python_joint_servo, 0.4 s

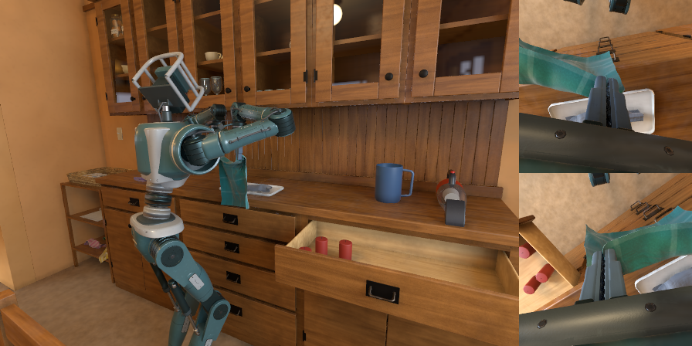R joints 108 34 -80 121 -62 99 -90, 306 -93 423, -7 0 -100, -1 100 0, 2. L joints 106 34 -77 122 117 -101 92, 304 88 424, -7 0 -100, 0 100 0, 2. Torso joints 438. Base. Camera -380 -1151 599, 59 78 -20, 79 -61 -3
right.servo_j([1.887, 0.592, -1.391, 2.116, -1.090, 1.731, -1.562])
right.gripper.move(0.002)
left.servo_j([1.851, 0.588, -1.348, 2.121, 2.044, -1.756, 1.609])
left.gripper.move(0.002)
torso.move(0.438)
base.move(0.000, 0.000, 0.000)

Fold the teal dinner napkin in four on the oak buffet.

right.servo_j([1.889, 0.587, -1.391, 2.114, -1.089, 1.732, -1.560])
right.gripper.move(0.004)
left.servo_j([1.851, 0.593, -1.347, 2.124, 2.044, -1.755, 1.609])
left.gripper.move(0.003)
base.move(-0.007, 0.045, 0.069)
